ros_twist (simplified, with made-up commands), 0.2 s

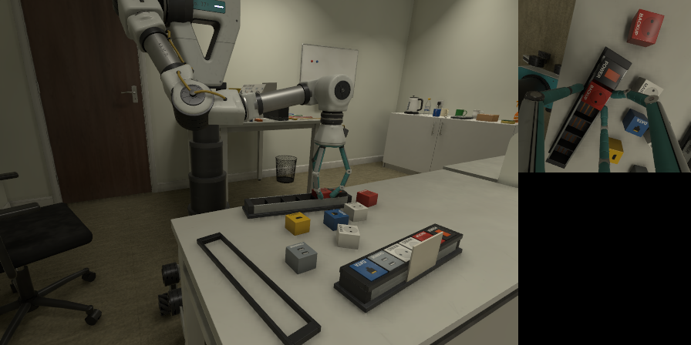R 390 241 49, 1 0 -100, 99 -17 1, 49, tips 0 -54 200, 18 9 199, -16 9 201. Camera 964 -264 337, -85 43 -29, 44 90 2

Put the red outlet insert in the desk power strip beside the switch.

twist: {linear: {x: 0.002, y: 0.000, z: 0.004}, angular: {x: 0.00, y: 0.00, z: 0.00}}
gripper: {position: 0.047}
thumb: {thumb_x: 0.000, thumb_y: 0.000, thumb_z: 0.000}
index: {index_x: -0.003, index_y: 0.015, index_z: 0.005}
middle: {middle_x: -0.004, middle_y: 0.012, middle_z: -0.014}
